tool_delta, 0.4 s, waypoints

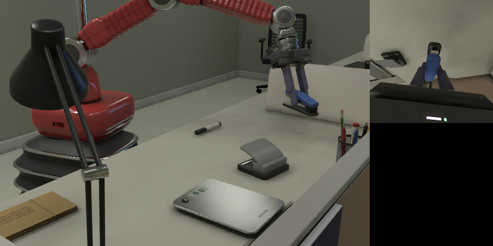R 370 353 1305, 18 89 -41, 92 0 40, 35. Camera 502, 0 31 95, 100 1 0

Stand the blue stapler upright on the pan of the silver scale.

R416377537491500483465
